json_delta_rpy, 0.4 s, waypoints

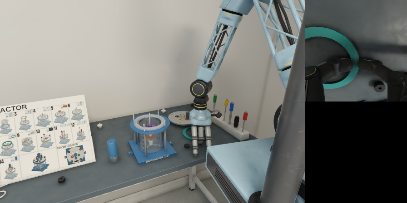R 466 123 4, -2 0 -100, -96 27 2, 7, tips 0 -18 157, 30 116 164, 0 13 160, -30 117 164. Base. Camera -278 473 535, 92 -15 -37, -18 -98 -4

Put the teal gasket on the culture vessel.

{"arm": {"position": {"x": 1.3, "y": -1.0, "z": 1.1}, "rotation": {"roll": -0.3, "pitch": -1.0, "yaw": 0.0}, "grip": 0.00, "thumb": {"thumb_x": 0.0, "thumb_y": 21.4, "thumb_z": -14.6}, "index": {"index_x": 0.0, "index_y": -9.3, "index_z": 5.8}, "middle": {"middle_x": 0.0, "middle_y": -33.0, "middle_z": -26.0}, "ring": {"ring_x": 0.0, "ring_y": -8.6, "ring_z": 6.0}}, "base": {"forward": -0.1, "left": 0.0, "turn_left": 0.0}}
